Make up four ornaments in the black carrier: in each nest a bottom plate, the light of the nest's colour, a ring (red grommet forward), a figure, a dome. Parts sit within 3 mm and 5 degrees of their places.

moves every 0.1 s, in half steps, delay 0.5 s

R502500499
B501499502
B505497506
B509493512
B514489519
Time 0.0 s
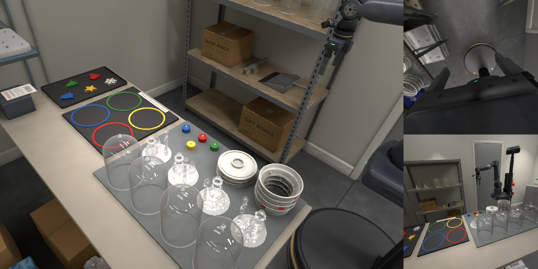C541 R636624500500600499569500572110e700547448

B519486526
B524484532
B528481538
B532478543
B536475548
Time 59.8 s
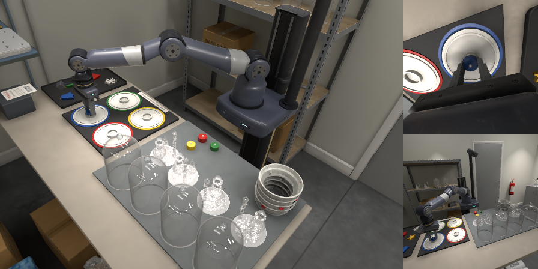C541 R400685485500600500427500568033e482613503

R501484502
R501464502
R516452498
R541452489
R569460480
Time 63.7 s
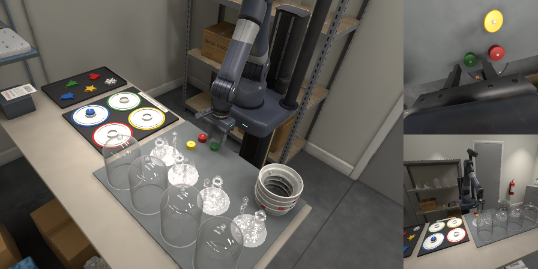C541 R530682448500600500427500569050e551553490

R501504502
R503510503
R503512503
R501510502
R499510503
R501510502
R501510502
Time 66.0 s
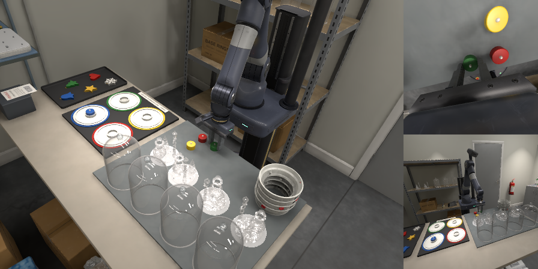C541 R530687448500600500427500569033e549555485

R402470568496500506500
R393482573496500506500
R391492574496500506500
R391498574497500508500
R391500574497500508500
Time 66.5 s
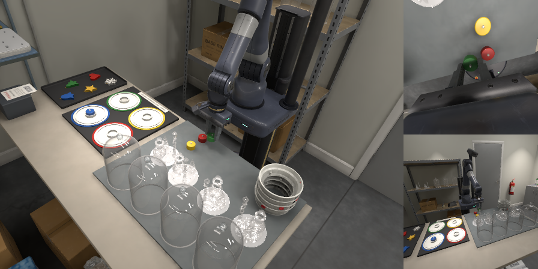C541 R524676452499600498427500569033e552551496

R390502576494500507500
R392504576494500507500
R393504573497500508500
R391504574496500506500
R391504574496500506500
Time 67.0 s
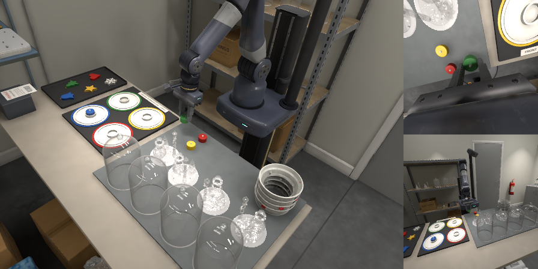C541 R496672470495600493427501569033e545550506

R393506573496502506500
R391508574496502506500
R393512573494500507500
R400518568496500506500
R413526559496500506500
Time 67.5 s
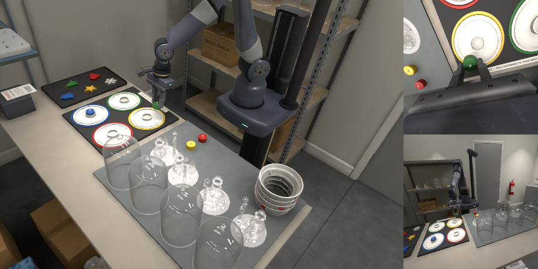C541 R467672490490599488427501568033e530554512

R439532541498500505500
R468528523500500504500
R488514509
hold
R502498499
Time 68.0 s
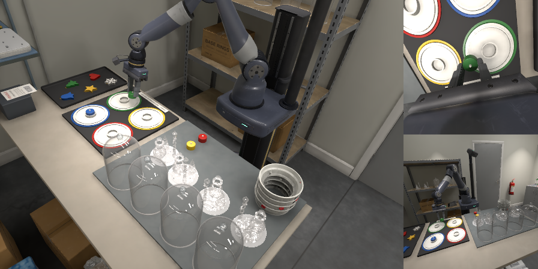C541 R435676511485597483427501569033e508567522

hold
hold
hold
hold
R504498499
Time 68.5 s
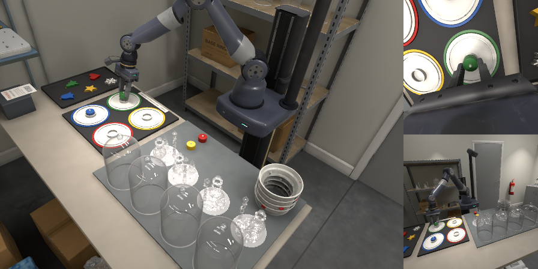C541 R428680515482597482427500569033e504571524

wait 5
R500502500498500501500
R500506500
R502510499
R503508501
R506504504
R507502506501500497500
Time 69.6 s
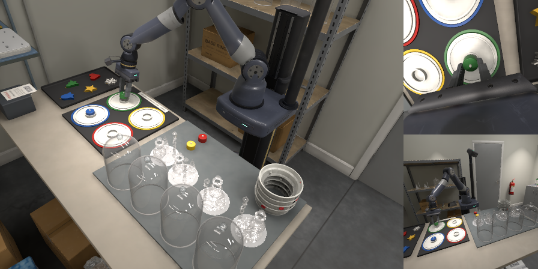C541 R429680515482597482427500569033e505571524

R505502502509500490500
R502504499518500485500
R499504498523500481500
R499504498522500479500
R499506498518500485500
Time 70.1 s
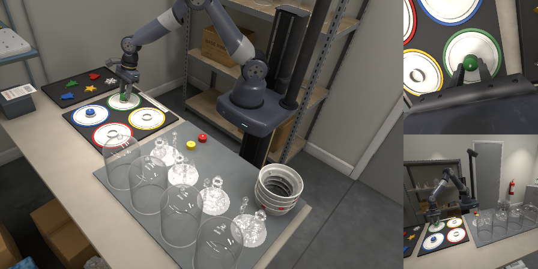C541 R429682515482597481427500569033e504572524

R499508498510500492500
R499508498
hold
hold
R502502499
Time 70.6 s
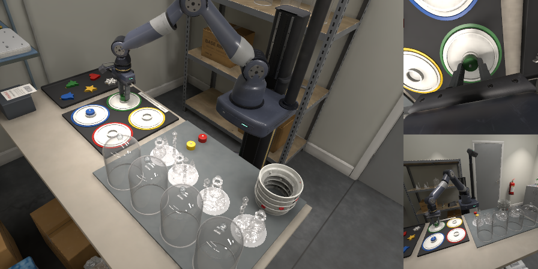C541 R429684515498600497427500569033e500576520

hold
R502502499500500500517
hold
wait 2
R501488502
R501468502
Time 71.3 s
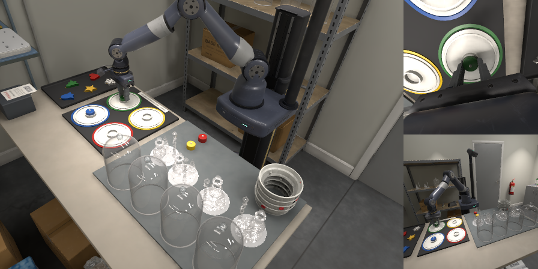C541 R429685515500600500427500569033e498578518

R510454494
R531452480
R558460463
R585472448
R602482435
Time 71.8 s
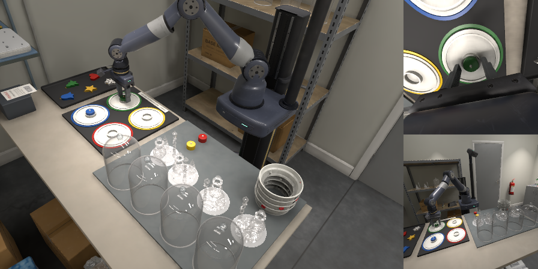C541 R429685515500600500427500569050e498578518

R606490431
R608494431
R611498432
R609500432
R608502431
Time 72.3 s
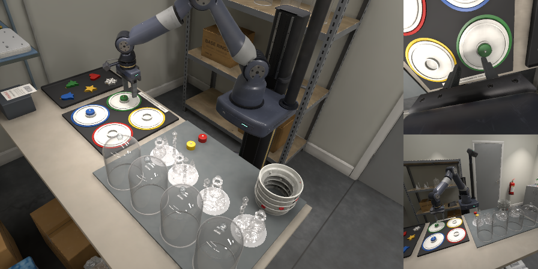C541 R440674507500600500427500569050e509567515

R608502431
R606502431497500499500
R606504431
R606508431
R605514432
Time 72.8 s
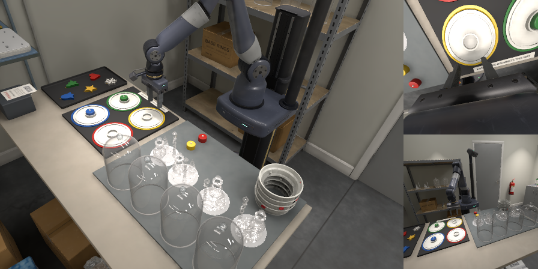C541 R470673489500600501427499569050e527556508

R600520436
R584526444
R555530464
R529528480
R510514492
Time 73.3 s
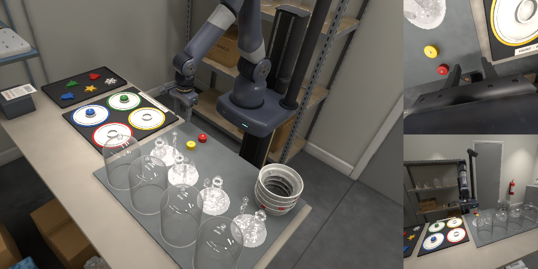C541 R499675471500600500427500569050e542551503

R501504497
hold
hold
hold
hold
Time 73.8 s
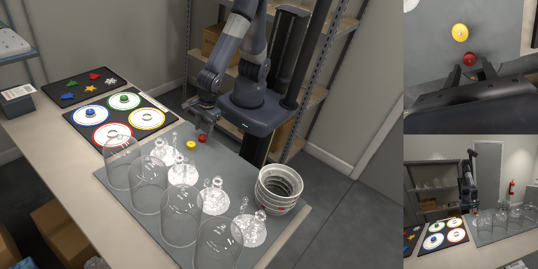C541 R518681459500600500427500569050e547552495

hold
R499500503
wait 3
R499502503
R499506503
R499508503
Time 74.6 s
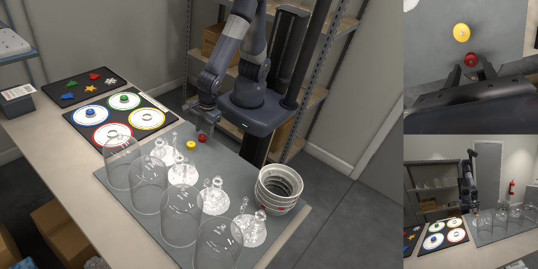C541 R518682459500600500427500569050e546552494

R501510502
R501512502
R501512502
R499510503
R499510503
R501508502
hold
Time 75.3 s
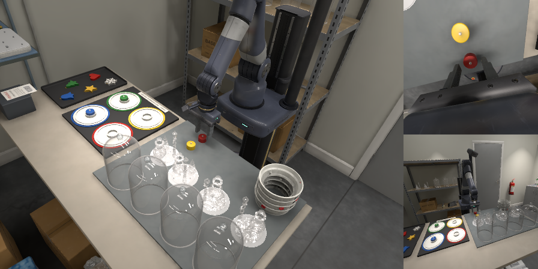C541 R518684459500600500427500569050e545553493

hold
R500500500500500500492
R500500500500500500460
R500500500500500500460
R501498502500500500460
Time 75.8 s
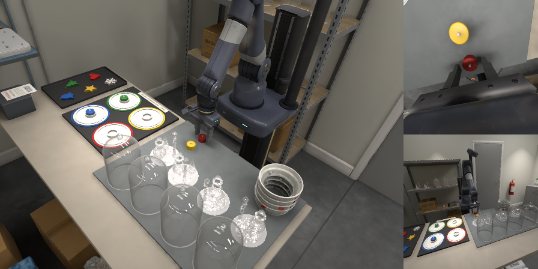C541 R518687459500600500427500569050e543554491

hold
R501496502
R500480500
R496462501
R475456501497500503500
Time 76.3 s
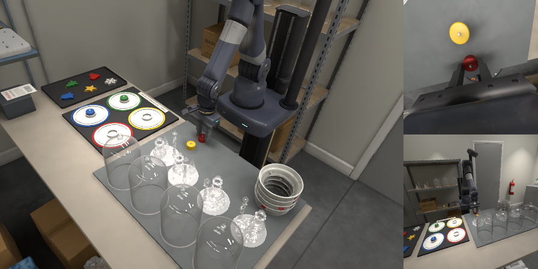C541 R518687459500600500427500569033e543555491

R449458500495500504500
R416466500495500504500
R390476499494500507500
R377484498495500508500
R377490498493500509500
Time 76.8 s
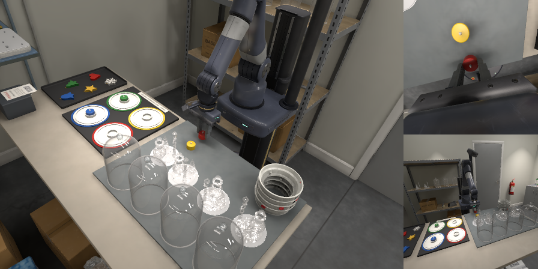C541 R518682459500600500427500569033e545553494

R376494501492500507500
R376496501492500507500
R375498499493500509500
R377500498493500509500
R377504498493500509500
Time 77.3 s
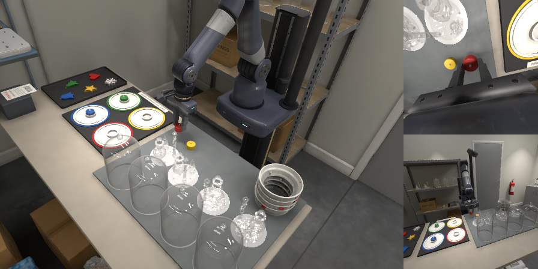C541 R491675458495600494427500569033e539553498

R377508498493500509500
R384512500492500507500
R395518500494502507500
R425526499496500506500
R459528499496500506500
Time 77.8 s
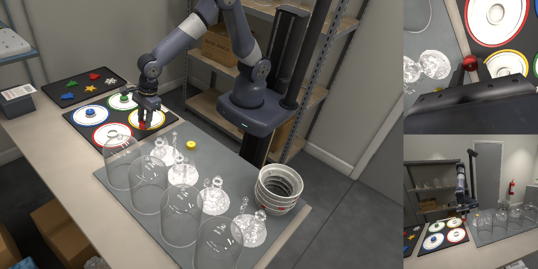C541 R457674457489598487427501569033e523562496

R485516499
hold
R502498499
hold
hold
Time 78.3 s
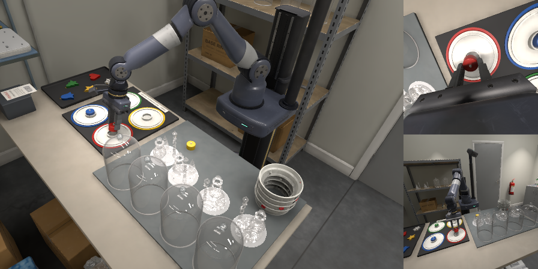C541 R431679456483597482427500568033e506575495

hold
R503498501
hold
R503498501
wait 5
R503500501
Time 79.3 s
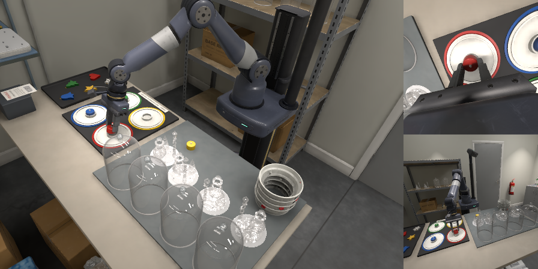C541 R430681456482597481427500569033e504577495

R503504501
R503508503
R507506506
R507502508502500499500
R504500505508500493500
R500502500515500483500
R499504498520500479500
R500506500521500481500
R500506500519500482500
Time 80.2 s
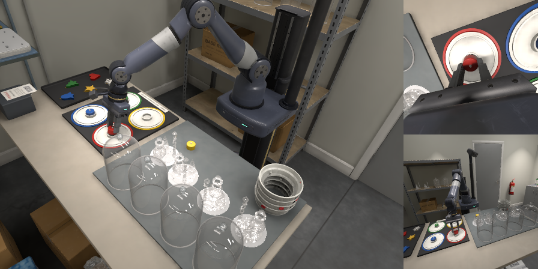C541 R431682457482597481427500569033e504577495

R499506498511500489500
R499508498
hold
R501502502
hold
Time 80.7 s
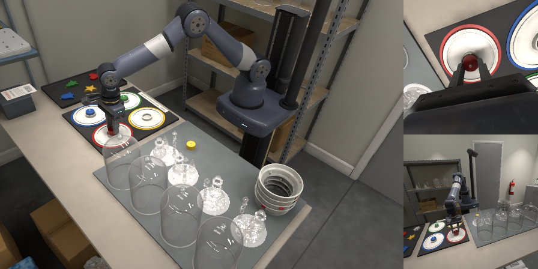C541 R430684457497600497427500569033e500584491

hold
R503500501500500500517
hold
hold
hold
R501492502
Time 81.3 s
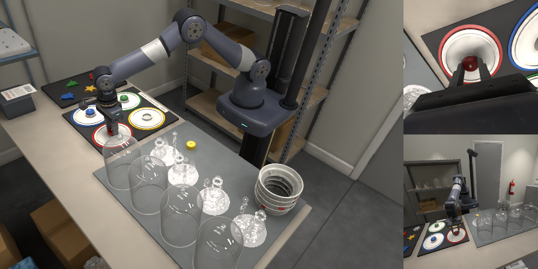C541 R430685456500600500427500569033e498588489

R501472502
R506454500
R529446497
R555448494
R586452489
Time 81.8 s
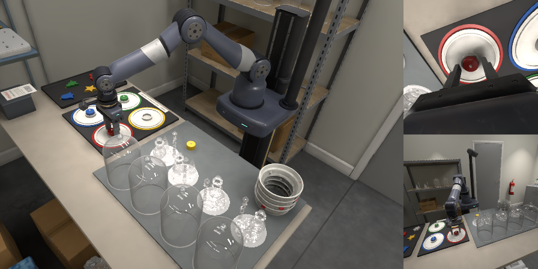C541 R430685456500600500427500569050e498588489

R606460487
R616466485
R618472485
R619478486
R619480486
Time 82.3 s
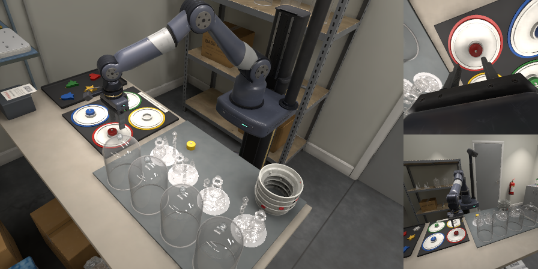C541 R438673455500600500427500569050e504580490

R621486486
R618496485
R618512485
R608532486
R588556490
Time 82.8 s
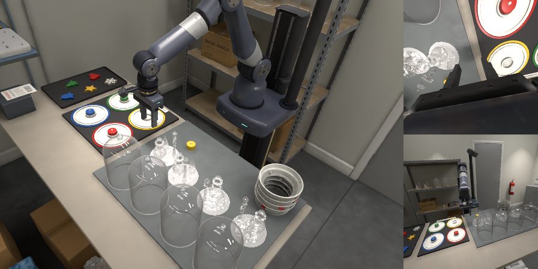C541 R470666452500600500427500569050e525562492

R562570493
R531564497
R511546500
R503522501
hold
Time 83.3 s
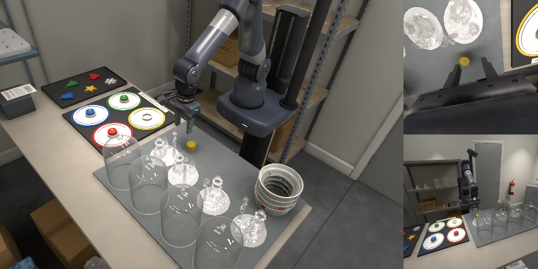C541 R501670448500600500427500569050e542554494

hold
hold
hold
R498500501
hold
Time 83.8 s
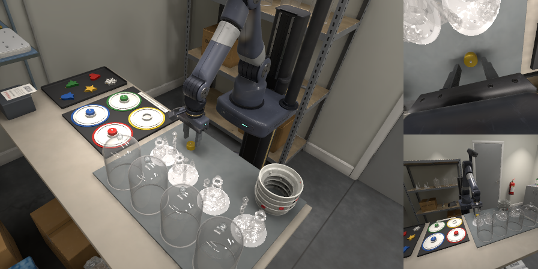C541 R507682447500600500427500569050e540557487

hold
R499498503
R499502503
R501508502
R501510502
R501510502
R501510502
R501512502
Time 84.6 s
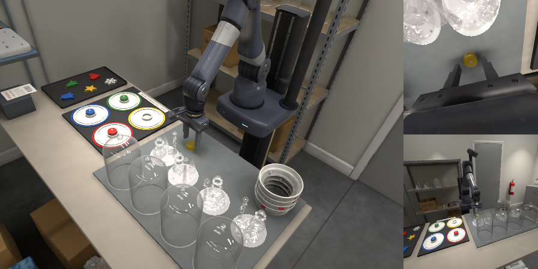C541 R507682447500600500427500569050e540557487

R501512502
R501510502
R501506502
hold
hold
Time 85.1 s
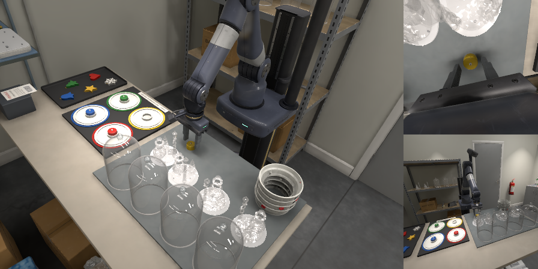C541 R507685447500600500427500569050e538558486

R498500501500500500460
R498500501500500500460
R501498502500500500460
R501498502500500500461
hold
hold
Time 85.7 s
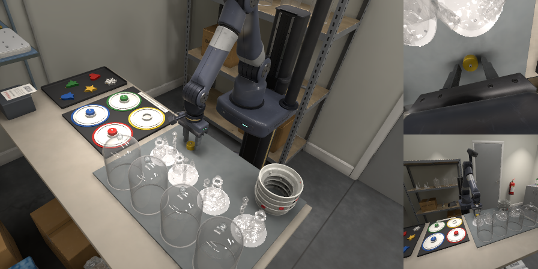C541 R507687447500600500427500569050e537559485

R501498502
R501484502
R499466503
R485454512497500503500
R468450527495500504500
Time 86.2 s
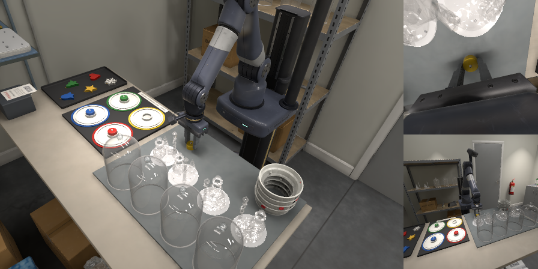C541 R507687447500600500427500569033e537559485

R442458550494500507500
R420470569491500510500
R406482579489500511500
R403490582491500510500
R403496582491500510500
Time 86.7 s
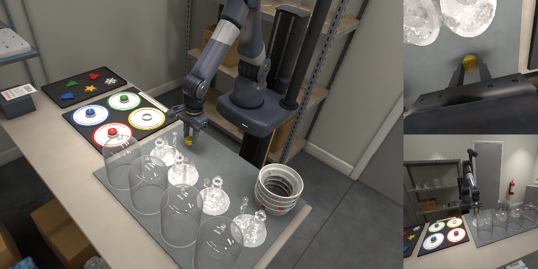C541 R504678450499600498427500569033e540555491

R403500582491500510500
R406508579492500512500
R415518573492500512500
R434526557493500509500
R459532533496500506500
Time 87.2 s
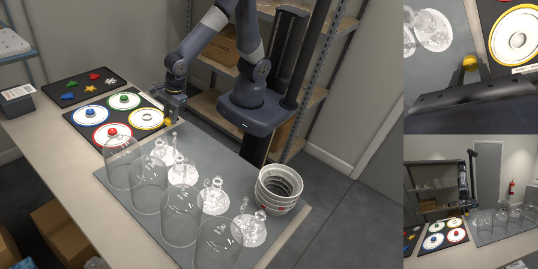C541 R479674470491599489427501569033e535554504

R482524515
R496510506
R500500500
hold
hold
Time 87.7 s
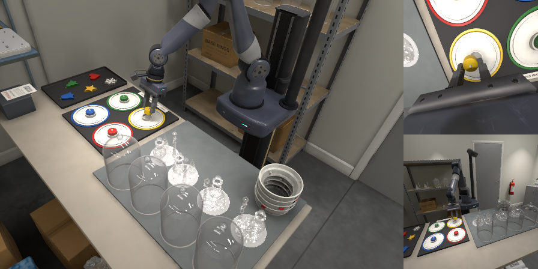C541 R460678485483597482427500569033e524557510

hold
hold
R502500499
hold
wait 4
R501502502
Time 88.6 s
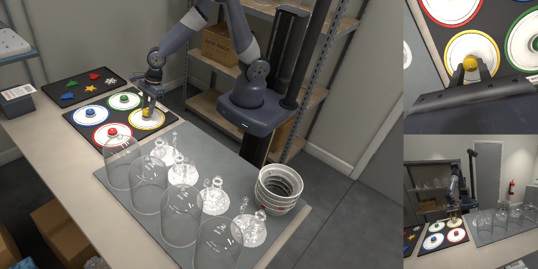C541 R459680486482597482427500569033e521559510

R501506502
R500510500
R503508503
R507502506498500501500
R507500506503500497500
R503502501513500489500
R499506498519500482500
R499506498520500479500
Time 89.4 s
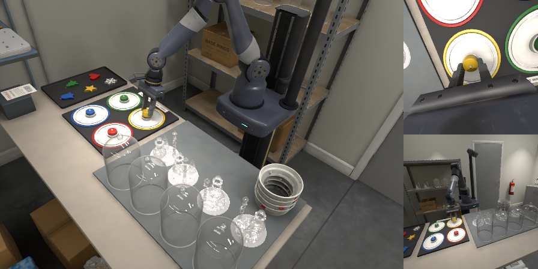C541 R459682486482597482427500569033e520560510

R500506500521500481500
R500506500516500485500
R499508498
R499508498
hold
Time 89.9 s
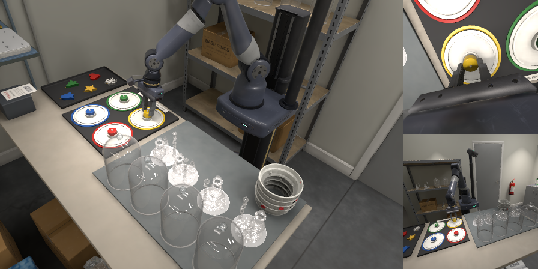C541 R459683487490599489427500569033e518561508

hold
R501500502500500500517
hold
hold
hold
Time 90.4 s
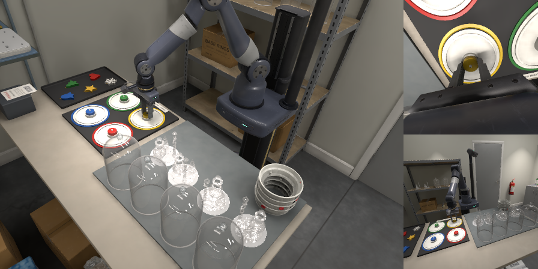C541 R459685486500600500427500569033e514565504

hold
R500484500
R502462499500500500475
R515444490
R533438474501500502500
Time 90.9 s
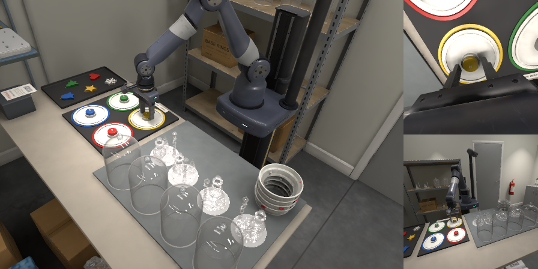C541 R459685486500600500427500569050e514565504

R557442453
R578454436501500502500
R592466426503500501500
R597474422503500501500
R596480420
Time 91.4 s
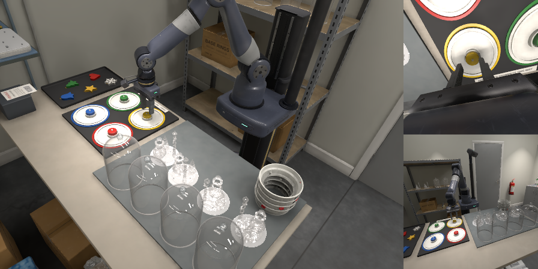C541 R461677485500600500427500569035e518562505

R596486420500500500500
R598488420501500502500
R596490420
R596490420500500500500
R598490420500500500500
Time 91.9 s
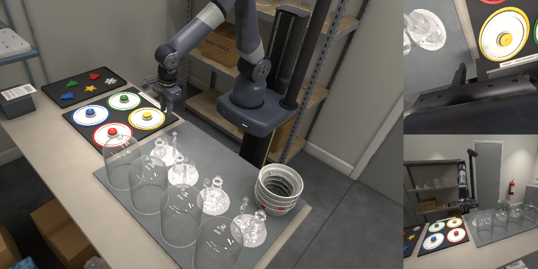C541 R483666467498600502427497569025e536553502

R598490420500500500500
R594490421500500500500
R595490418501500502500
R597490418
R598490420502500499500
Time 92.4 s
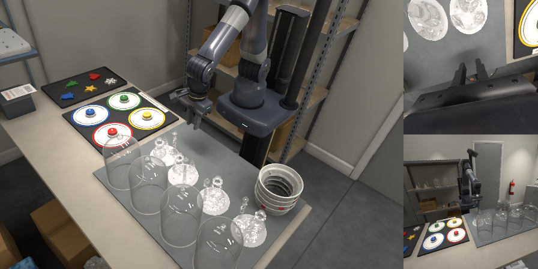C541 R513663443496600504427494569025e551551496

R598490420
R596492420500500500500
R594492421501500502500
R594490421
R594492421500500500500
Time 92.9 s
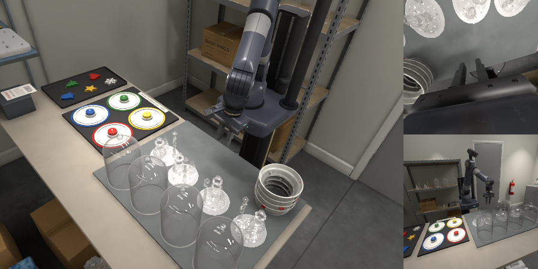C541 R536660424494600505428492568025e557553488

R595494423500500500500
R596496420
R591502424501500502500
R585510431
R567520446
